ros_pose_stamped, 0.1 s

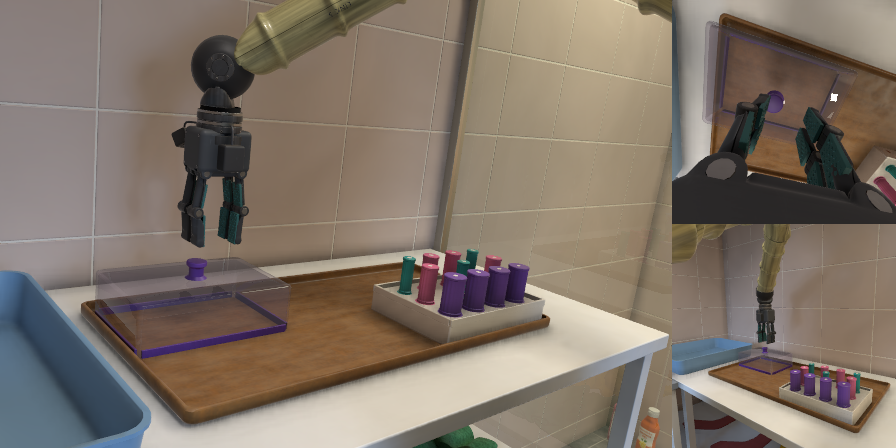R 827 77 150, 0 -1 -100, -12 -99 0, 46. Camera 96 612 372, 66 -72 -21, -72 -69 11
pose: {position: {x: 0.8273, y: 0.0772, z: 0.1497}, orientation: {x: 0.998, y: -0.062, z: 0.003, w: 0.002}}
gripper: {position: 0.0464}

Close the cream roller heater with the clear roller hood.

pose: {position: {x: 0.8357, y: 0.0937, z: 0.1394}, orientation: {x: 0.998, y: -0.062, z: 0.005, w: 0.001}}
